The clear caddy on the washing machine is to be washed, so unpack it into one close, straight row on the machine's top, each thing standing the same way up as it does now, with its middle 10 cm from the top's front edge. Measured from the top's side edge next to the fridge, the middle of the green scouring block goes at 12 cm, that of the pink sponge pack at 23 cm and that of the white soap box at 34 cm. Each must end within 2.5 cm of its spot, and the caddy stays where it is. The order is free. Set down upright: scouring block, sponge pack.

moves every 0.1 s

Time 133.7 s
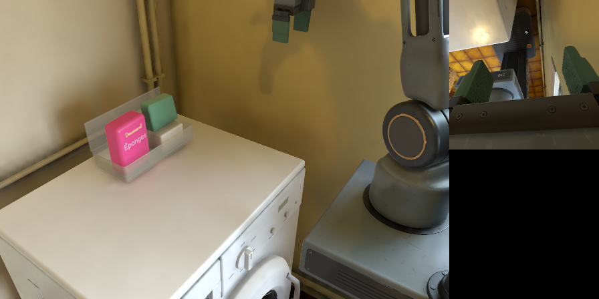C533 R542576490499600500559500581094e577510414

hold
R493502499500504500500
R482506497500510500496
R471509495500515500500
R466511494500518500493
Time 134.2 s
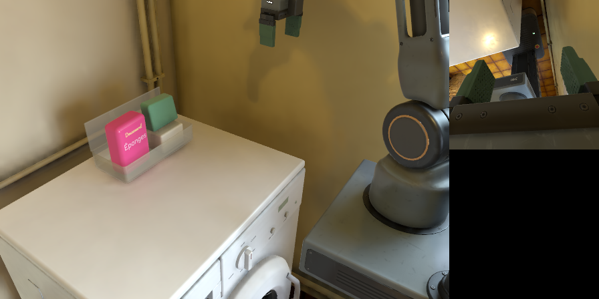C533 R533578488500600500571500571087e575510416

R465511494500519500500
R464511493500520500500
R464511493500520501500
R464511494501520501495
R464512494501520500500
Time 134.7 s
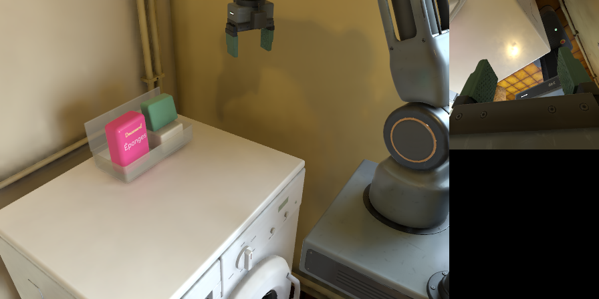C533 R517584485499600500590500544082e567514419

R464512494500520500500
R465511494500520501500
R465511494500520501495
R464511493500520500500
R464512493500519500500
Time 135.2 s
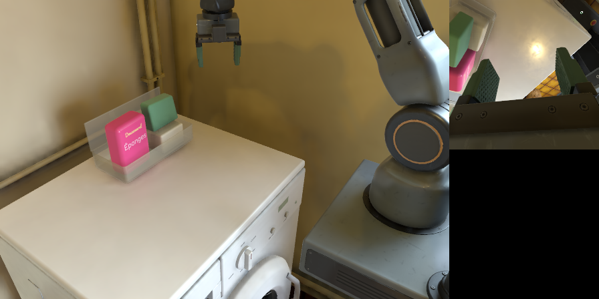C533 R496590481500600500600500506077e556519424

R464511494500520501500
R464511494500520501495
R465511494501520500500
R464512493501520500500
R464512493500520501500
